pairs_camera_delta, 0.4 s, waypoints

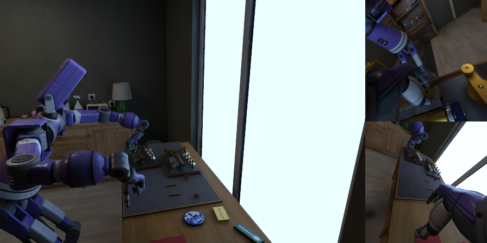R -199 308 923, 0 96 26, 31 -25 92, 47, tips 15 4 124, 15 89 126, 7 43 74, -10 40 66. L -373 224 1679, 3 96 26, 85 -16 50, 21, tips 16 -28 125, 24 -64 126, 6 -64 125, -10 -43 56. Base. Camera 748, 0 -96 -27

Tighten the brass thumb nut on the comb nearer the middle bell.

R: position x=+0 y=+0 z=+0 grip=-1 thumb thumb_x=+0 thumb_y=+1 thumb_z=+0 index index_x=+0 index_y=+0 index_z=+0 middle middle_x=+0 middle_y=+0 middle_z=+0 ring ring_x=+0 ring_y=+0 ring_z=+0 | L: position x=+0 y=+1 z=+0 rotation rx=-0.8 ry=-25.5 rz=-6.9 grip=+10 thumb thumb_x=+0 thumb_y=+4 thumb_z=+0 index index_x=+0 index_y=-6 index_z=+0 middle middle_x=+0 middle_y=-5 middle_z=+0 ring ring_x=+0 ring_y=+1 ring_z=+5 | base forward=+0 left=+0 turn_left=+0.0
